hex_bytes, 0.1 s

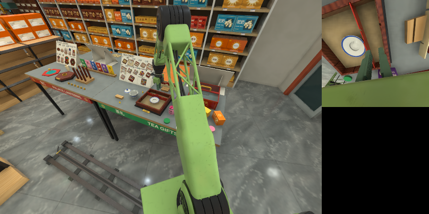R -20 649 927, 0 100 0, 47 0 88, 18. Base. Head -16 43. Camera 746, 0 69 73, 100 0 0

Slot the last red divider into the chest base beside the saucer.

8059197F88017FF7E6D3A800800800800800
